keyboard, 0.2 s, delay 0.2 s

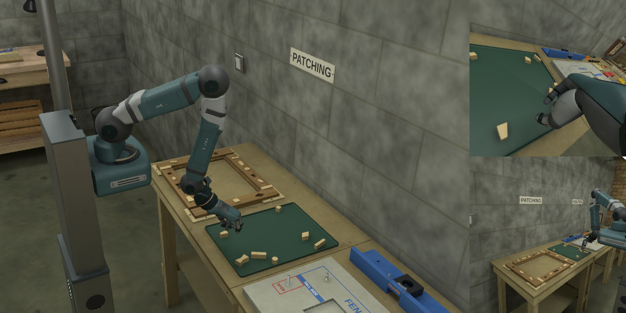R -6 986 1371, 11 96 25, 92 0 -39, 13, tips 15 27 124, 15 66 126, 6 43 74. Base. Camera 1073, 0 46 89, 100 0 0

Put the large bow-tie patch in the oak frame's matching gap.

> d4 f8 s34 i3 e8 l2
